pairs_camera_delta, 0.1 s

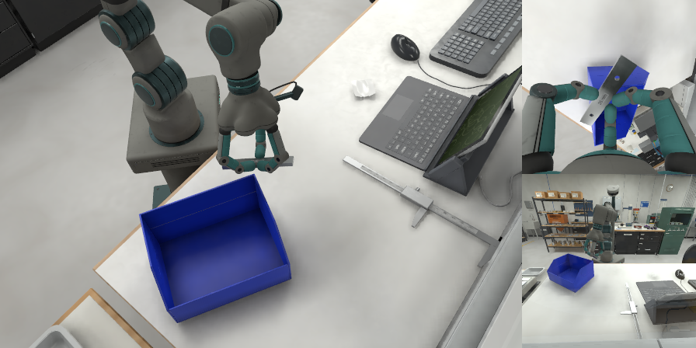R -5 -13 900, 14 80 58, -14 60 -79, 21, tips 0 -30 161, 11 10 158, -13 10 158. Camera 899, -10 -58 -81

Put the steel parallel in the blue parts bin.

position x=-23 y=+28 z=-26 rotation rx=-5.0 ry=-4.6 rz=-5.3 grip=-15 thumb thumb_x=+0 thumb_y=+14 thumb_z=-10 index index_x=+2 index_y=-12 index_z=-4 middle middle_x=-2 middle_y=-10 middle_z=-3
